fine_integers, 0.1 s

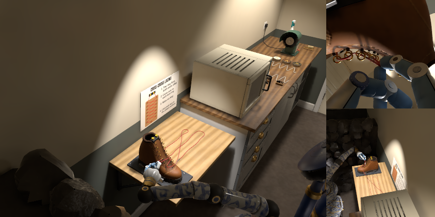R 657 126 938, 31 -93 -18, 53 1 85, 14, tips 0 28 98, 8 3 146, -8 4 146. Base. Camera 121 1125 2038, 38 -75 -54, -87 -48 5
65701,12610,93834,15996,7247,-1487,1413,0,2770,9826,794,338,14636,-811,357,14608,0,0,0

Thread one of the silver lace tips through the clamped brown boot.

65763,12845,93806,15997,7223,-1374,1035,0,2770,9926,492,259,14523,-559,330,14496,-11,2,2
